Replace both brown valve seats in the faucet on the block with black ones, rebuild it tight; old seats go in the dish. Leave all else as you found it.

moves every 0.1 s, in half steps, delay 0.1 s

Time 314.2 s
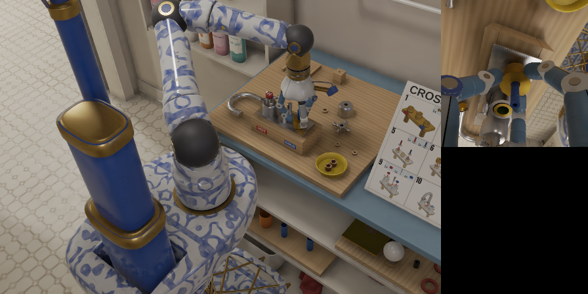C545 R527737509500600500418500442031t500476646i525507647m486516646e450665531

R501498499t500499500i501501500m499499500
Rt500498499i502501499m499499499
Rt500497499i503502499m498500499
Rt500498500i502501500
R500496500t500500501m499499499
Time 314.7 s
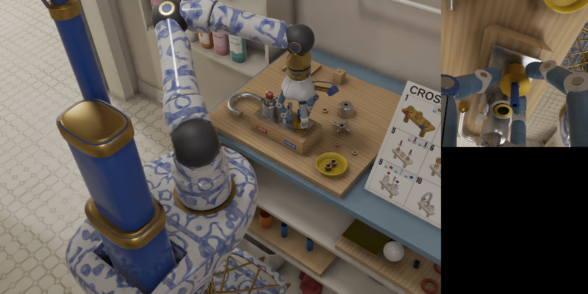C545 R528737508500600500418500443037t500473645i527508646m483517645e450664531

R500480500t500502500m500499500
R499466499
R499476499t500500501i500502500m497500501
R501492499t500498501i499504500m495500501
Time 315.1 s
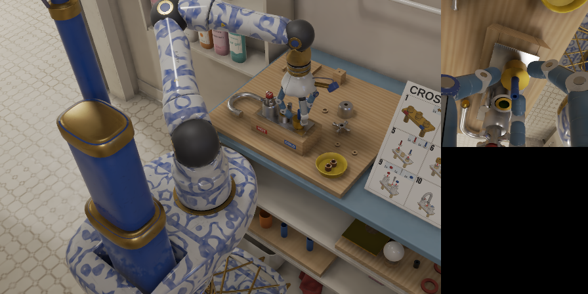C545 R527732508500600500418500443037t500474645i528509646m482516645e449662530

Rt500497501m494499501
Ri499503500
R501496501500498500500t500497500i500503500m495500500
R511482508500482500500t500492500i505506500m492503500
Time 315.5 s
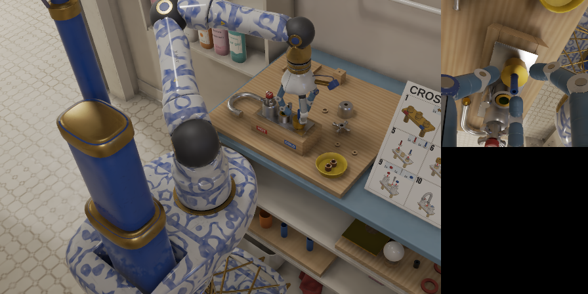C545 R528732508500600500418500442041t500471646i526513647m476515646e449662530

R523470517500462500500t500488500i510507500m488505500
R534474522500440500500t500490500e525472488
R542484529500424500500
R543498530500416500500
